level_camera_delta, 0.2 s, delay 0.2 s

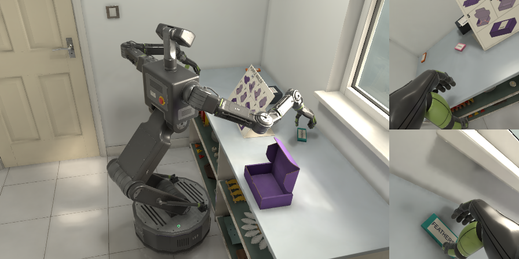R 631 1068 1622, -1 100 6, 100 1 1, 53, tips 15 13 124, 21 81 125, 4 81 125, -13 82 121, -28 84 109. L -12 1002 2099, 0 100 -1, -95 -1 -30, 74, tips 15 -2 124, 21 -91 125, 4 -91 125, -13 -92 122, -27 -91 108. Base. Camera 1905, 1 56 83, 100 -1 0

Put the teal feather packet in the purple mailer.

R502509489495514500512t500494500i500506500m500506500r500506500l500503500 L500500500500500500501t500500500i500500500m500500500r500500500l500498500 B500500500
